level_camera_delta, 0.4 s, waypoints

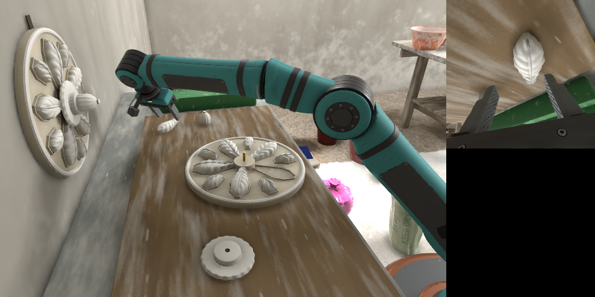R -201 417 954, 22 84 50, -91 0 41, 63. Camera 488, -2 50 86, 100 4 0

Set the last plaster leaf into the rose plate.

R485506513502508499500
